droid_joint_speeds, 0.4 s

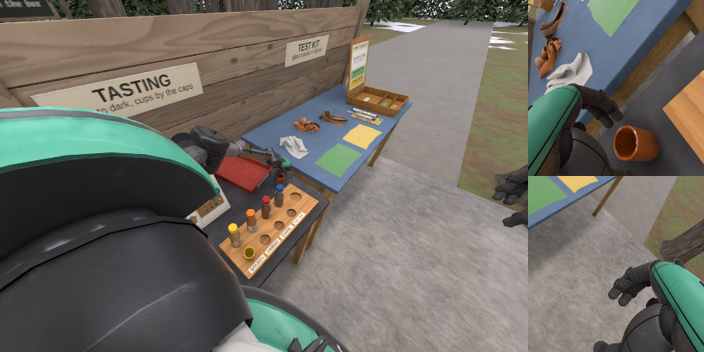R joints 81 48 -71 107 -120 79 -131, 520 -135 422, 0 0 -100, 99 14 0, 50, tips 15 14 124, 24 79 125, 6 79 126, -10 40 66, -21 39 59. L joints 59 44 -96 45 64 -18 20, 579 456 57, 2 23 -97, -100 5 -1, 56, tips 15 -11 124, 24 -82 125, 7 -82 125, -10 -40 66, -21 -39 59. Torso joints 457. Base. Head 45 45. Camera 58 58 698, 50 50 -71, 71 -71 0

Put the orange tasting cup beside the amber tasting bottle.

[0.00, 0.00, 0.00, 0.00, 0.00, 0.00, 0.00, 0.48, 0.000, 0.000, 0.000, 0.000, 0.000, 0.000, 0.000, 0.000, 0.000, 0.000, 0.000, 0.000, 0.000, 0.000, 0.000, -0.06, -0.11, 0.01, -0.18, 0.16, 0.07, -0.17, 0.41, 0.000, 0.000, 0.000, 0.000, 0.000, 0.000, 0.000, 0.000, 0.000, 0.000, 0.000, 0.000, 0.000, 0.000, 0.000, 0.000, 0.000, 0.000, 0.000, 0.00, 0.00]
